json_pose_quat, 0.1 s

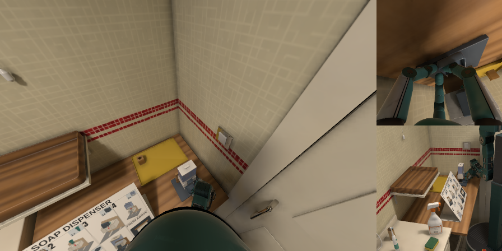R 370 -56 35, 47 30 -83, 29 83 47, 13, tips 0 -14 152, 14 8 153, -12 7 152. Base. Camera 111 -1 818, 70 -1 -71, -2 -100 0
{"arm": {"position": [0.370, -0.056, 0.035], "rotation": [0.207, 0.202, 0.935, 0.204], "gripper": 0.013, "thumb": [0.000, -0.014, 0.152], "index": [0.014, 0.008, 0.153], "middle": [-0.012, 0.007, 0.152]}, "base": [0.000, 0.000, 0.000]}

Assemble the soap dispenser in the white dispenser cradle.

{"arm": {"position": [0.369, -0.057, 0.041], "gripper": 0.014, "thumb": [0.000, -0.015, 0.152], "middle": [-0.013, 0.008, 0.152]}}
